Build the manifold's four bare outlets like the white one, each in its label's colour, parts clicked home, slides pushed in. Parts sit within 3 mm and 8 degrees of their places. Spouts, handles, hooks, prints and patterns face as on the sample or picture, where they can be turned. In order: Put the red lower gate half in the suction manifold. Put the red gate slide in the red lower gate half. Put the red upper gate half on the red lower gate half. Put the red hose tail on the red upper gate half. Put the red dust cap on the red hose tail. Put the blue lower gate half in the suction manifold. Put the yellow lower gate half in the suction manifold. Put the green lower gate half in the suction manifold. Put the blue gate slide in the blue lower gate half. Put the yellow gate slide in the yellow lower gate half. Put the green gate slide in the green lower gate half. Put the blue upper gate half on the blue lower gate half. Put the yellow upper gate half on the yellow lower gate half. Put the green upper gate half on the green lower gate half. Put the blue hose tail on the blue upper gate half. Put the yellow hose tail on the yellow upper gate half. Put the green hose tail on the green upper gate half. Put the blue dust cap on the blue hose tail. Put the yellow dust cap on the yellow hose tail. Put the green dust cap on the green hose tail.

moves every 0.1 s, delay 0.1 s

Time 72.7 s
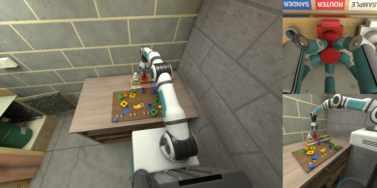C554 R506671449500600501431500572026t500479646i520494646m512517646r487517646l480493645e525584351 E493554

R502514499
R501516499i466511475m480472476r521471475
R501517499
R501518499
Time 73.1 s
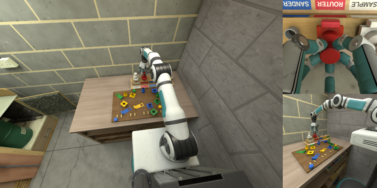C554 R506672450500600502431499572026t500479646i520494646m512517645r487517646l480493645e524585353 E493554

R501517499
R501512499
R501506499
R501502499
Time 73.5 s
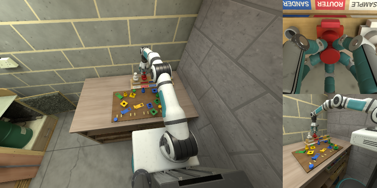C554 R506671450500600501431499572026t500479646i520494646m512517646r487517646l480493645e524585352 E493554

R501498499
hold
hold
Rt500513493i481506489m489484490r512484489l518506490
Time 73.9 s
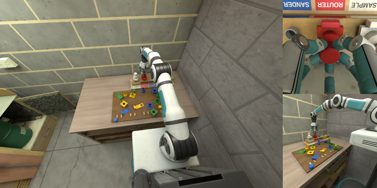C554 R506671449500600500431500572026t500479646i520494646m512517646r487517646l480493645e525584351 E493554

R501498499t500499500i499500500m500499500r500499500l501500500
Ri501500500m501500500r500501500l499500500
hold
R502499499t500500499i500500499m500500499r500500499
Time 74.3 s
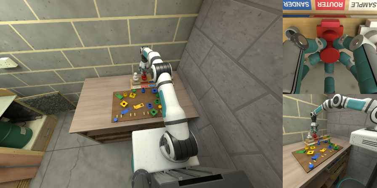C554 R506671449500600501431500572031t500477646i522493647m513519647r486519647l478492646e525584351 E493554

Ri500500499m500500499r500500499l500500499
Rt500496499i504499499m502503499r497504499l496499499
Rt500491500i509497500m505507500r495508500l490498500
Rt500487500i513496500m508511500r493510500l488497500
Rt500488501i512496501m508511501r493510501l488496501
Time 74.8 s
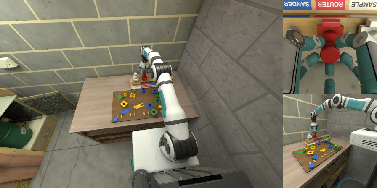C554 R506671449500600501431500572046t500468646i530491646m518525646r481525646l470490646e525584351 E493554

Rt500489501i511496501m507510501r494510501l489496501
Rt500490500i510496500m507509500r494509500l489496500
Rt500493500m505506500l492498500
Rr497504500
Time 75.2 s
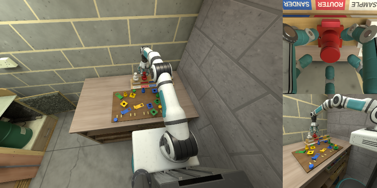C554 R506671449500600501431500572072t500455646i542486647m526536646r474535646l458486646e525584351 E493554

hold
Ri501500500
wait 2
R501495499
R501488499
R504480495500499500500
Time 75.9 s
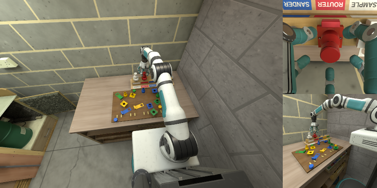C554 R506670449500600501431500572075t500454646i544486646m527537646r473537647l456486646e525583350 E493554

R511473488500497500500
R520477478500495501500
R528492468500493501500
R532506463500491500500
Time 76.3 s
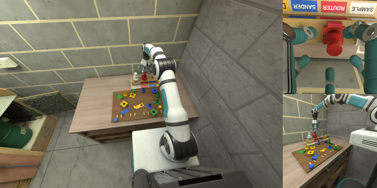C554 R512661442499600501427499568076t500454646i544486646m527537646r473537647l456486646e529567343 E493554

R532515463500491499500
R531522464499492500500
R529527466499492500500
R527532470499493500500
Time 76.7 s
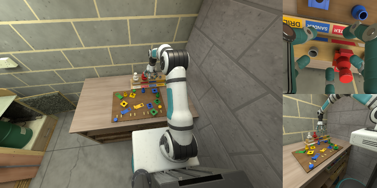C554 R526669426499600501418499558076t500454646i544486646m527537646r473537647l456486646e535556337 E493554

R524536473500493500500
R519537478500494500500
R513536484500496499500
R508530491500498499500
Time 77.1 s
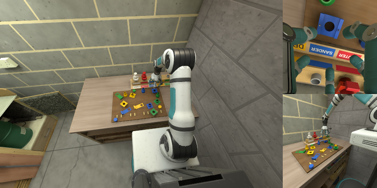C554 R534685416499600500413499549076t500454646i544486646m527537646r473537647l456486646e538558338 E493554

R504521495500499500500
R501512498
hold
R500499499
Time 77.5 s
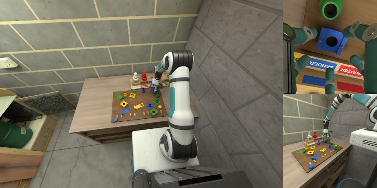C554 R536694414500600500412500548076t500454646i544486646m527537646r473537647l456486646e538561340 E493554

hold
R501499499
R501504500
R501512500
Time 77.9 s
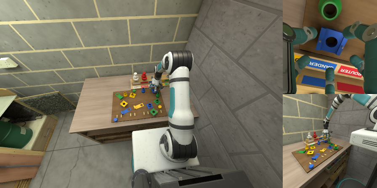C554 R536694414500600500412500548076t500454646i544486646m527537646r473537647l456486646e538561340 E493554

R501517499500499500500
R501517499
R501514499500500500500
R501511499
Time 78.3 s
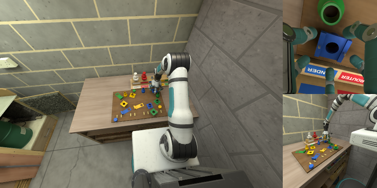C554 R536701414500600500412500547076t500454646i544486646m527537646r473537647l456486646e538566343 E493554

R500507500
R500503499
hold
hold
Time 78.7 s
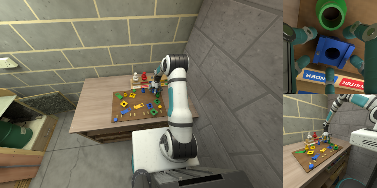C554 R536704414500600500412500548076t500454646i544486646m527537646r473537647l456486646e538567344 E493554

hold
Rt500503500i497501500m498497500r502497500l503501500
Rt500505500i496501500m497496500r503496500l504501500
Ri496501500r503496500
Rt500505500i496501500m497496500r503496500l504501500
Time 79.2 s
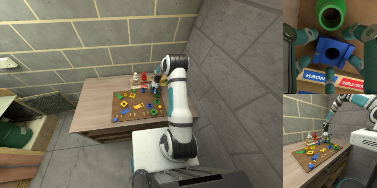C554 R536704414500600500412500548067t500459646i540487646m525534646r475534647l459487646e538567344 E493554

Rt500505500i496502500m497496500r503496500l504501500
Ri496502500m497496500r503496500l504501500
Rt500499500i496501500m501500500r503496500l504501500
Ri496501500r503496500l499500500
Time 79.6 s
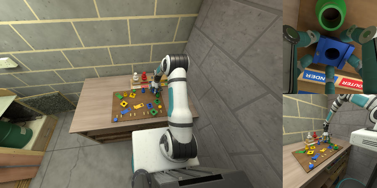C554 R536704414500600500412500548061t500461647i536489646m524532647r479530647l463488646e538567344 E493554

Ri496501500r503496500l499500500
Ri496501500m499500500r500499500
Rt500504499i496501499m496496499r503496498l505502499
Rt500508498i491503497m493491497r506491496l511504497
Rt500511497i487505495m491488495r510488494l515505495
Ri487505495m491488495l513505496
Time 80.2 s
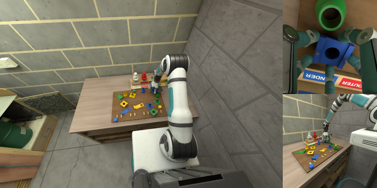C554 R536704414500600500412500548059t500462646i533489647m523532647r480527647l464488646e538567344 E493554

R501495499l511505496
R501487499
R500476505i487505495m491488495l510506497
R499465514
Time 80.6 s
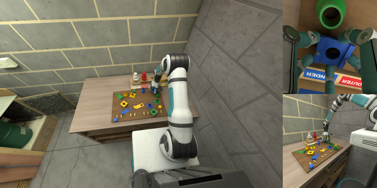C554 R536701414500600500412500548057t500463646i533489646m523531646r480527646l466487646e538564342 E493554

R497461525
R495464536
R494470545
R494476548
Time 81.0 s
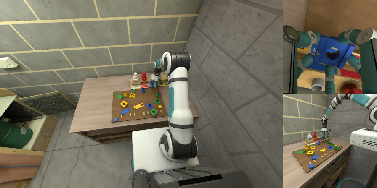C554 R534685428500600500412500548057t500463646i533489646m523531646r480527646l465488646e537567344 E493554

R494482547
R495489543
R496496534
R497502521i487506495l510507496
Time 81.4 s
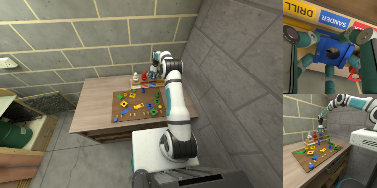C554 R532679448500600499412501548057t500463646i533489646m523531646r480527646l465488646e536584352 E493554

R499504510
R500502503
hold
hold
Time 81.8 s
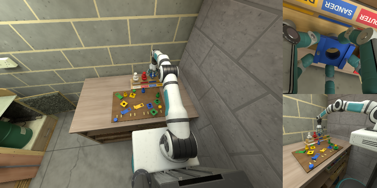C554 R531680452500600500412500548057t500463646i533489646m523531646r480527646l465488646e536589354 E493554

R501502499m492488495r510490495l510507496
R501505500500499500500
R501509500
R501512499
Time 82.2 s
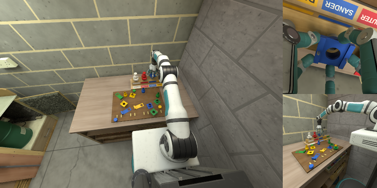C554 R531683452500600500412500547057t500463646i533489646m524531646r481527646l465489646e536591354 E493554

R501512498
R501509498
R501504499
hold
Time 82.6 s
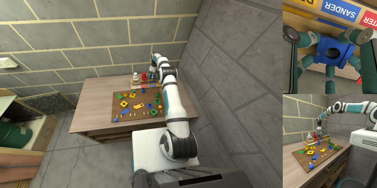C554 R531687452500600500412500547057t500463646i533489646m524531646r481527646l465489646e536594355 E493554

hold
R501501499500501500500t500511496i482508492m487483492r512485492l515508494
R501502499t500523489i467513480m477470481r521472481l530513483
R501502499500501501500t500535479i454517464m469459465r529461464l544517468
R500503499i454517463m469458463r530461463l543517467
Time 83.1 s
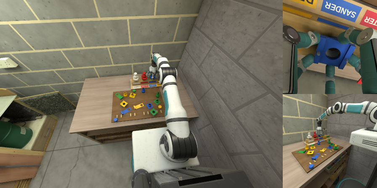C554 R531688453500600500412500548055t500465645i532489646m524532646r481527646l468489645e536594355 E493554

R500506498l540519470
R500509498t501531482m469457464l536522472
R500512498m470457464l534524473
R500514499500500499500r531462463
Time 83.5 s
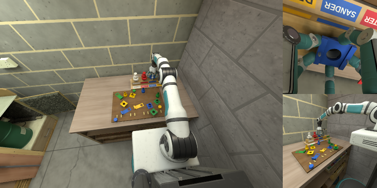C554 R531688453499600500412499548053t500468644i532490645m523532646r481526645l472486643e536595356 E493554

R500516499i454514466m469458465r529462464l538519470
R500517499
R500518499
hold
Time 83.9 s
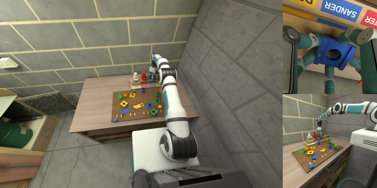C554 R531689454499600501412499548053t500467644i532489645m523532646r481525645l474485643e536596357 E493554

hold
R500511498
R500505498
R500501499
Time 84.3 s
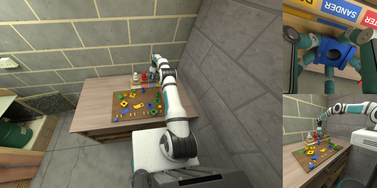C554 R531689453499600500412499548053t500467644i532490645m523532646r480525645l474484643e536596356 E493554

R500498499
R500497499
hold
hold
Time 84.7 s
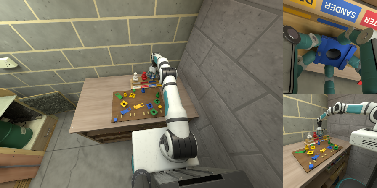C554 R531688452499600499412499547053t500467644i532489645m523532646r480525645l474484643e536594355 E493554

Rt500517492i473509487m482475487r517478486l521512488
R500497499t500501500i499500500m500499500r500499500l501500500
Rt500499500i500500501m500500501r500500501l499500500
Ri500500499r500500499
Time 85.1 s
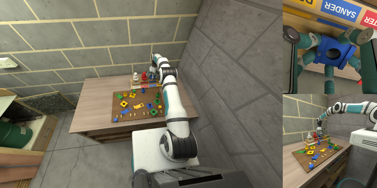C554 R531688452499600500412499548056t500465645i534489646m524533646r479526646l473483644e536594355 E493554

Rt500501499i499500499m499500500r500500499l500501499
Rt500501499i500500499m500500499
Rt500497500i503499500m502503499r498503500l496500500
Rt500491501i509497501m504506500r494510501l487500502
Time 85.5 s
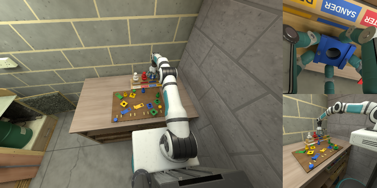C554 R531688452500600500412500548060t500463645i536488646m525534646r478527645l471482643e536594355 E493554

Rt500489502i509497501m504506500r494510501l484500503
Rt500493501i506498500m502503500l488503502
Rt500498501i502499500m500499500l495503501
Rr500501500
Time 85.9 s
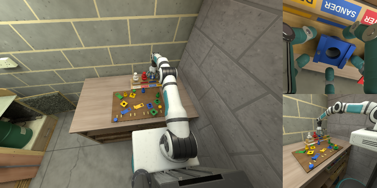C554 R531688452500600500412500548077t500454646i544486646m528539646r473537646l457485646e536594355 E493554

hold
hold
R501495498l499500500
R501487498
R500474498500501500500
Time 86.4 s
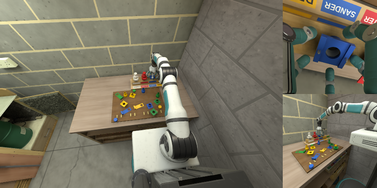C554 R531685452500600500412500548076t500454647i544486646m527537646r473537646l457485646e536592355 E493554

R498462497500504500500
R492455490500508500500
R485455482500512500500
R477462473500516500500
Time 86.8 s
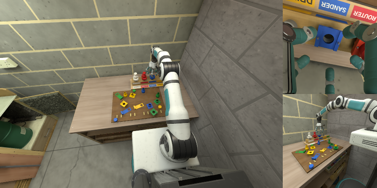C554 R527668448500600500419500558076t500454647i544486646m527537646r473537646l456485646e534578350 E493554

R470474466500520500500
R465485462499522500500
R464494460499523501500
R464501460500524501500
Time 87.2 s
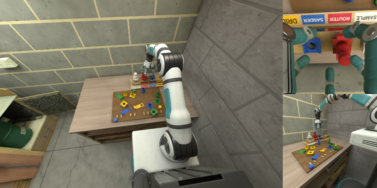C554 R512660433500600500442500581076t500454647i544486646m527537646r473537646l456485646e528560339 E493554

R464506460500524500500
R464509460499523500500
R465512461499523500500
R466514462500523500500
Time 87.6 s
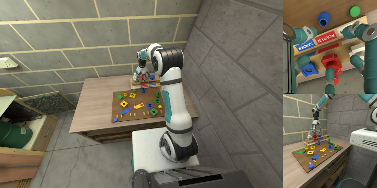C554 R496665416501600500474500597076t500454647i544486646m527537646r473537646l456485646e522552330 E493554

R466516462500522501500
R466517462500522501500
R466518462500522500500
R467519462500522500500
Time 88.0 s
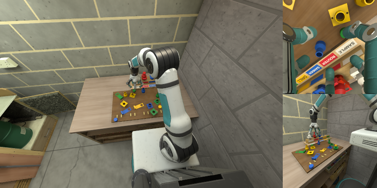C554 R480673399501600501508499600076t500454647i544486646m527537646r473537646l456485646e515549324 E493554

R467520463499522501500
R467521464499522501500
R468523464500522500500
R470522466500520500500
